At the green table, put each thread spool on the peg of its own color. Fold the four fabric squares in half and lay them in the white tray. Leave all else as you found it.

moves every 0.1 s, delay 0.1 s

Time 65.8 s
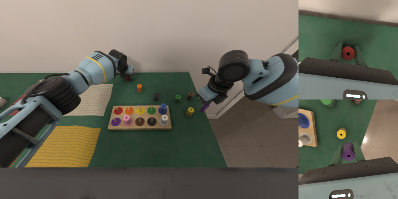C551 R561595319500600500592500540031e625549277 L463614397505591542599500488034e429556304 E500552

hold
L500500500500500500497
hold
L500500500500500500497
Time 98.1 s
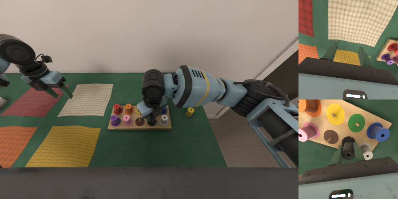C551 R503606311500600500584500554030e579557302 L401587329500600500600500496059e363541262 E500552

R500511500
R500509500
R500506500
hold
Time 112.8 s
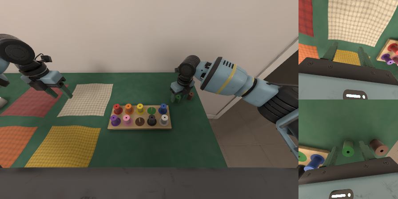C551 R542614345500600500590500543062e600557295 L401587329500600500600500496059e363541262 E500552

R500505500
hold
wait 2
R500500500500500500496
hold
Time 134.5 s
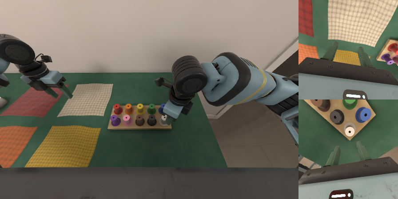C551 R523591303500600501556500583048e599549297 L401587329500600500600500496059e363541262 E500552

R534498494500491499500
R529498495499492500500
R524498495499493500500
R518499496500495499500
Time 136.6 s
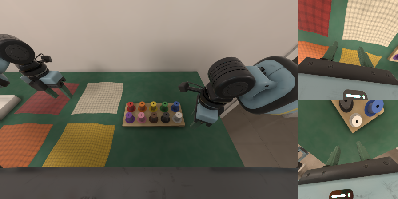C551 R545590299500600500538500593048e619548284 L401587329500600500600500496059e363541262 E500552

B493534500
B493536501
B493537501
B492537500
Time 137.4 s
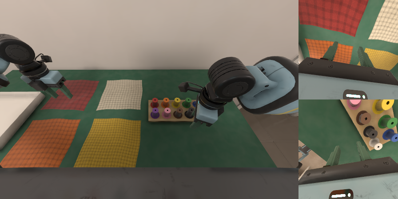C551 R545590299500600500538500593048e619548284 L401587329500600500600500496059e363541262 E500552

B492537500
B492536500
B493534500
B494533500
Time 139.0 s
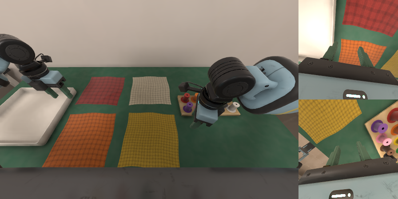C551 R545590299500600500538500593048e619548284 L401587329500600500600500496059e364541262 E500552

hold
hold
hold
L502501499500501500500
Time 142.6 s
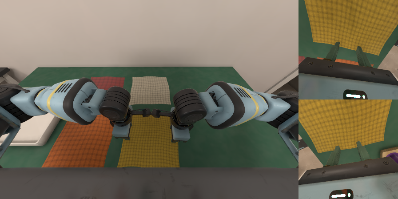C551 R526609292500600500506500600048e602560293 L477609295500600500494500400050e400555296 E500552

R500518501 L500518500
R500513500 L500512500
R500508500 L500508499
R500506500 L500506500
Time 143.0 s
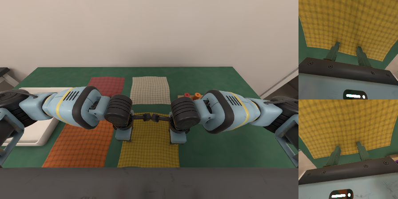C551 R526616292500600500505500600048e602564291 L477616295500600500495500400050e400560295 E500552

R500506500 L500506500
R500506500 L499508500
R500507500 L499510500
hold
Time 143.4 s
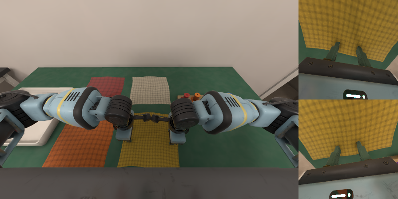C551 R526617292500600500505500600048e602565292 L478617295500600500494500400050e400561295 E500552

hold
R500503500e500497501 L500504500
R500498500 L500499500
R500498498 L499498499
R500498497 L500498497
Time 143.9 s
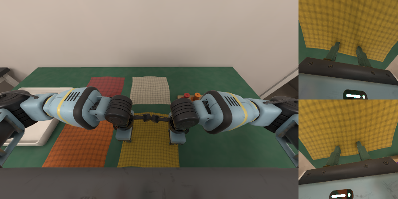C551 R526617292501600499505501600048e602564292 L477616295500600500495500400050e400560294 E500552

R500501498 L500501497
R500504499 L500504499
hold
R500502500500500500497 L500503500500500500494
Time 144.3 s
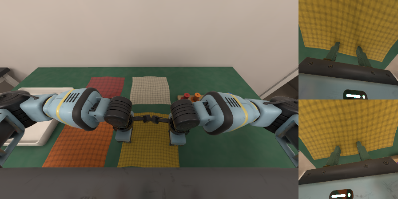C551 R526617291500600500505500600048e602565292 L477617294500600500494500400050e400561294 E500552

hold
R500502500500500500497
hold
R500502501500500500494 L500503501500500500494
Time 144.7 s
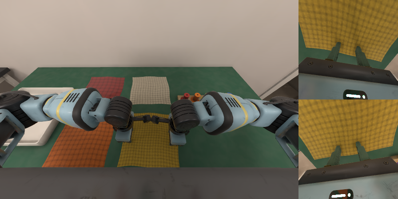C551 R526617291500600500505500600045e602565292 L477617294500600500494500400045e400561295 E500552

hold
R500502501500500500494 L500503501500500500494
hold
R500502501500500500494 L499503501500500500493
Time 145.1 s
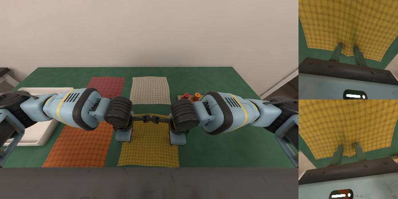C551 R526617291500600500505500600034e602565292 L478617294500600500494500400034e400561294 E500552

hold
R500502500500500500497
hold
hold
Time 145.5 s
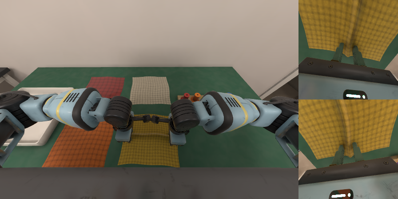C551 R526617291500600500505500600026e602565292 L477617294500600500494500400028e400561294 E500552

R500502500500500500496 L499503501500500500494
hold
R500502501500500500497
R500502501500500500494 L500503501500500501494
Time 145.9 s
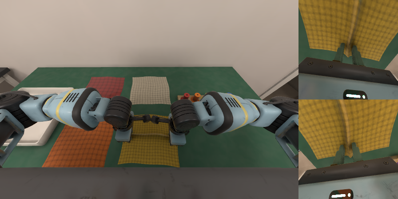C551 R526617291500600500505500600023e602565292 L477617294501600500494500400023e400561294 E500552

hold
R500502501500500500497 L500503500500500500497
hold
hold
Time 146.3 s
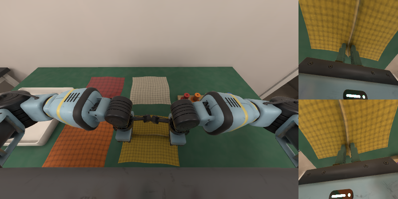C551 R526617291500600500505500600015e602565292 L477617294500600500494500400015e400561294 E500552

R500502501500500500493 L499503501500500500492
R500502501500500500493 L499503501500500500492
R500502500500500500495 L500503501500499500495
hold
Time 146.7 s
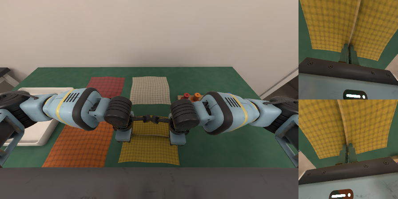C551 R526617291500600500505500600006e602565292 L477617294500600500494500400005e400561294 E500552

hold
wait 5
R500500500 L500500501
R500497500 L500498501e499496501
R500493500 L500493500e500493502
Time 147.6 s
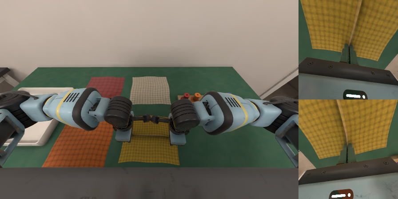C551 R526617291500600500505500600002e602565291 L477616294500600500495500400002e400561294 E500552

R500489500 L499489499
R500486499 L500486500
R500483499 L500483501
R501480500 L500480500
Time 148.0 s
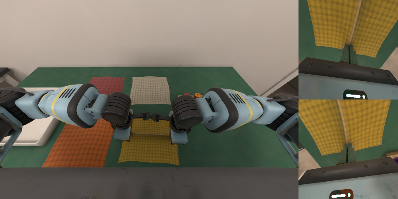C551 R526612291500600500505500600002e602562292 L477612294500600500495500400002e400558295 E500552

R500478500 L500478500
R500477500 L500477500
R500476500 L500477500
R500477500 L500477500
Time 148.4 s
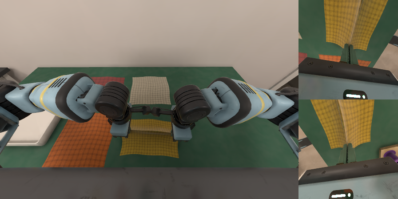C551 R526601291500600500505500600002e602558294 L477601294500600500495500400002e400553296 E500552

R500477500 L500476500
R500476500e500478504 L500477500
R500476500e501470504 L500477500
R500477500e500475503 L500477500
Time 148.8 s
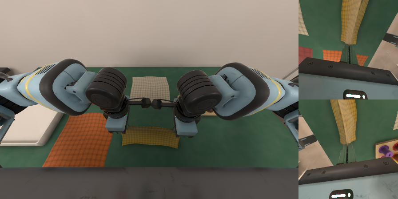C551 R526591291500600500505500600002e601551296 L477591294500600500495500400002e400548297 E500552

R500478500e499484502 L500478500
R500479500e498487502 L500479501
R500482500e499488501 L500483500e501486501
R500485500e499487501 L500485500e500484500
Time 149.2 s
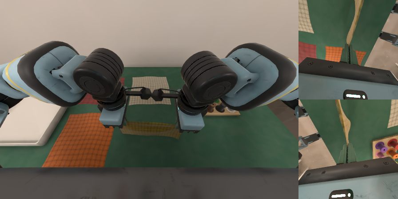C551 R526582291500600500505500600002e601542297 L477582294500600500495500400002e401542298 E500552

R500488500e500486500 L500488500e500486500
R500492500e501487499 L500492500e499489500
R500494500e501489499 L500494500e499489499
R500497500e501493499 L500497500e499492499
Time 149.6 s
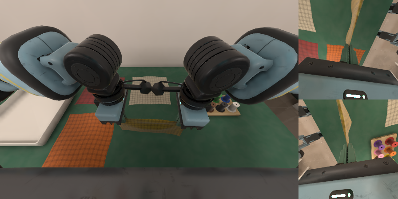C551 R526576291500600500505500600002e601535297 L477576294500600500495500400002e401535298 E500552

hold
hold
hold
hold
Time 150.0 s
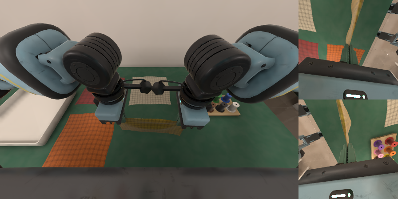C551 R526576291500600500505500600002e601534297 L477576294500600500495500400002e401533298 E500552

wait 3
B500501500
B500503500
B500505500
B500507500
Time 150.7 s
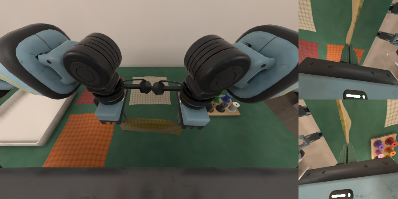C551 R526576291500600500505500600002e601534297 L477576294500600500495500400002e401533298 E500552

B500510500
B500512500
B500514500
B500516500
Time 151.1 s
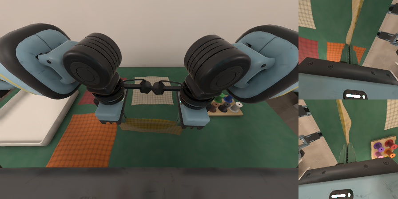C551 R526576291500600500505500600002e601534297 L477576294500600500495500400002e401533298 E500552

B500518500
B500520500
B500522500
B500523500
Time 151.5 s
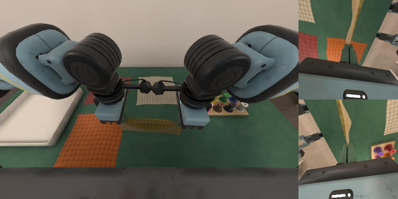C551 R526576291500600500505500600002e600534297 L477576294500600500495500400002e400533298 E500552

B500525500
B501527500
B501528500
B500530500
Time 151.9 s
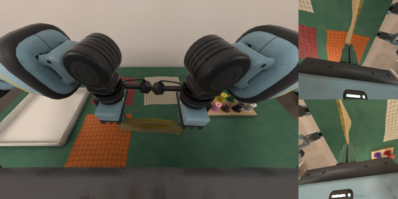C551 R526576291500600500505500600002e599534297 L477576294500600500495500400002e399534298 E500552

B500531500
B500532500
B500534500
B500535500
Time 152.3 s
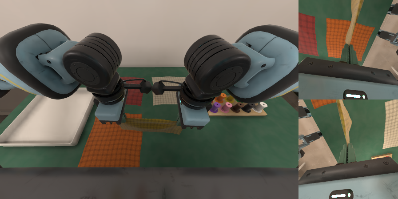C551 R526576291500600500505500600002e599534297 L477576294500600500495500400002e399533298 E500552

B500536500
B500537500
B500538500
B500538500
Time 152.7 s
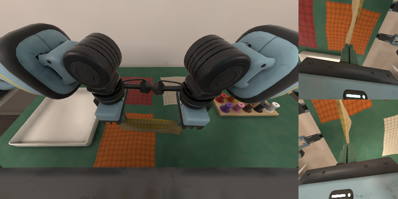C551 R526576291500600500505500600002e601534297 L477576294500600500495500400002e401534298 E500552

B500539500
B500539501
B500540501
B501539500
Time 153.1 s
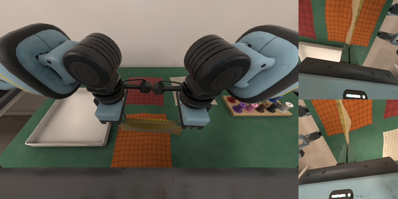C551 R526576291500600500505500600002e601534297 L477576294500600500495500400002e401533298 E500552

B501539500
B500540500
B500540500
B500539500
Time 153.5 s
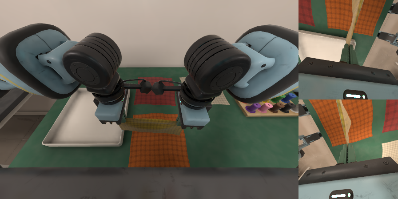C551 R526576291500600500505500600002e599534296 L477576294500600500495500400002e398533298 E500552

B500539500
B500538500
B500537500
B500536500
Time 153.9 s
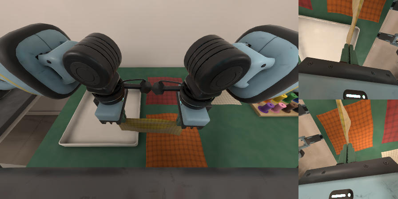C551 R526576291500600500505500600002e599534297 L477576294500600500495500400002e399533298 E500552

B500536500
B501535500
B501534500
B500532500
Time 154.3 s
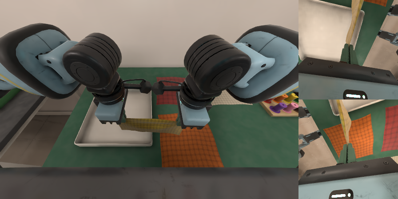C551 R526576291500600500505500600002e601534297 L477576294500600500495500400002e401534298 E500552

B500531500
B500529500
B500528500
B500527500
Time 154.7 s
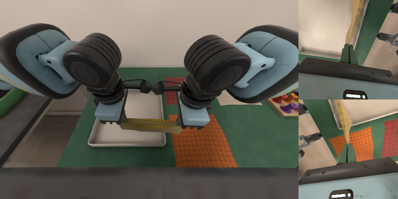C551 R526576291500600500505500600002e601534297 L477576294500600500495500400002e401534298 E500552

B500525500
B500523500
B500521500
B500519500
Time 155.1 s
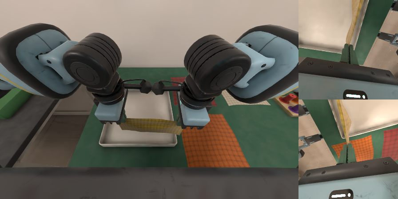C551 R526576291500600500505500600002e601534297 L477576294500600500495500400002e401534298 E500552

B500517500
B500515500
B500513500
B500511500
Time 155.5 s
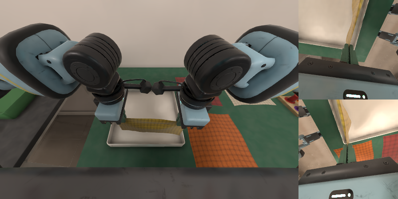C551 R526576291500600500505500600002e601534297 L477576294500600500495500400002e401533298 E500552

B500509500
B500507500
B500505500
B500503500
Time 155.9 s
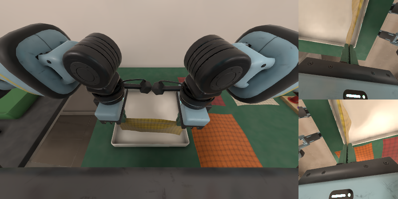C551 R526576291500600500505500600002e601534297 L477576294500600500495500400002e401533298 E500552

hold
hold
R500500502 L500500502
R500500505 L500500505
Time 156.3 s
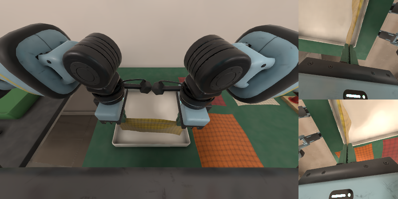C551 R526576291500600500505500600002e601534297 L477576294500600500495500400002e401533298 E500552

R500500508 L500500507
R500500510 L500500509
R501500512 L500500512
R501500515 L500501515500499500500
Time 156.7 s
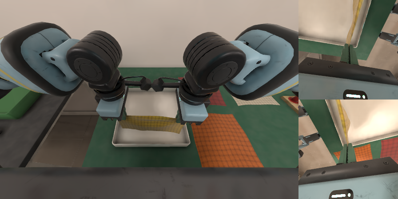C551 R526576293500600500505500600002e601534297 L477576296500600500495500400002e401534298 E500552

R500501519500499500500 L500501518
R500501521 L500500521
R500500524 L500500523
R500500527501500500500 L500500525
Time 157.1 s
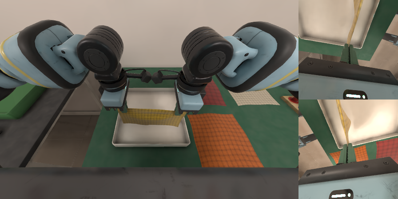C551 R526576301500600499504501600002e601535297 L477576304500600500496500400002e401535298 E500552

R501500529501499500500 L500500528500499500500
R501500531 L500501531
R501500533 L500501532
R501500533e493497503 L500500532501499500500e510496504
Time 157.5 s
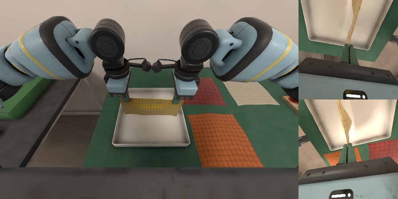C551 R526576315500600500503500600002e599536298 L478576317500600499496499400002e404535299 E500552

R500500533501499500500e492496504 L500500533e509495503
R500500533e491499504 L500500533501499500500
R501500533e488498505 L500501532
R501500533501499500500 L501500532
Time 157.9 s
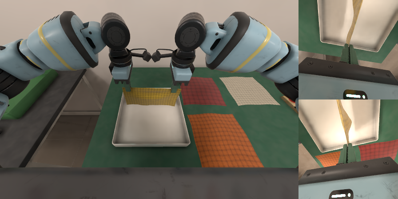C551 R526576328500600500503500600002e595535300 L478576330500600500497500400002e408534301 E500552

R501500533 L501500532500499500500
R501501532 L500501530
R500500530 L500500528
R500500527500499500500 L500500525501499500500
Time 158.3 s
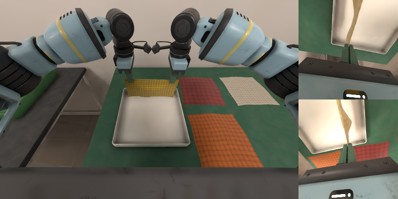C551 R527577344500600500501500600002e589535302 L478576346500600499499499400002e415534303 E500552

R501501524 L500502522
R501503521 L500504519
R500506518502500500500 L500507516502499501500
R500509514503500500500 L500511512503499501500
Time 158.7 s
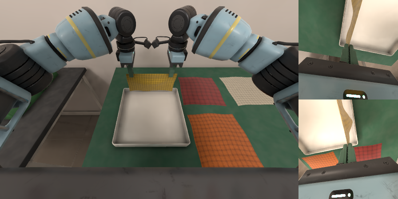C551 R527577354500600499500501600002e582535304 L478577355500600500499500400002e421534305 E500552

R500512508504500500500 L500513506504500500500
R500513504504500499500 L500513501504500500500
R500508501 L500508499
R500503500501500500500 L500503500
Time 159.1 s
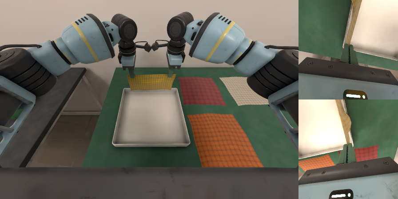C551 R527582359500600504500496600002e581537304 L479582359500600505500505400002e421537305 E500552

hold
hold
hold
hold
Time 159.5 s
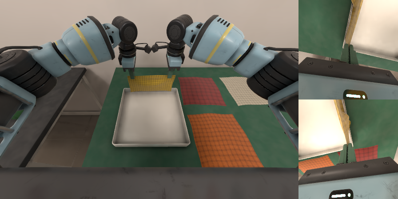C551 R527583359500600505500495600002e582538304 L479583359500600505500505400002e421537305 E500552

hold
hold
R500506499502500500500e503500500 L500506499502500500500
R500512498503500500500e509503497 L499513498504500500500
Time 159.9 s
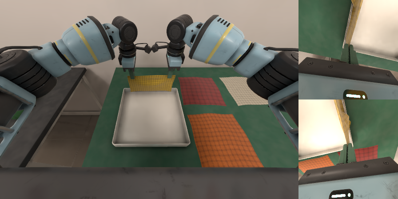C551 R527583359500600505500495600002e582538304 L479583359500600505500505400002e421537305 E500552

R501514496504499500500 L499514495504500500500
R501513494505500500500 L500511493505500500500e486502496
R500510492506500500500 L500509491506500500500
R500509489506500500500 L500508489506500500500
